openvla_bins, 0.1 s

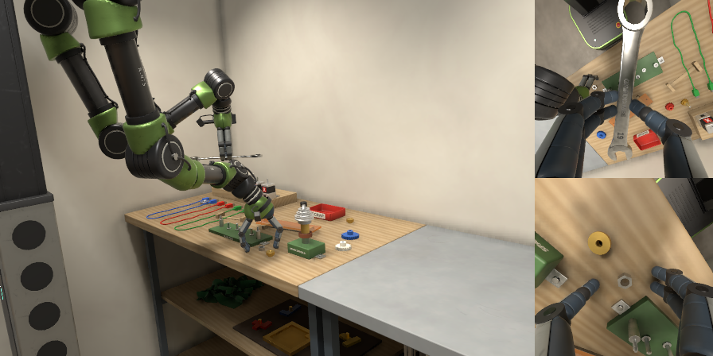R -17 205 1380, 7 98 21, -100 8 -4, 70, tips 0 -43 146, 12 45 146, -12 44 146. L -134 -72 1467, 8 99 12, -8 -11 99, 13, tips 0 15 145, 12 -15 146, -12 -15 146. Base. Camera 498, -8 -98 -20

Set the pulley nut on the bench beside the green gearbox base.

128 128 128 128 128 128 116 128 132 127 128 125 128 128 124 127 128 128 128 128 128 128 0 128 128 128 128 128 128 128 128 128 128 128 128
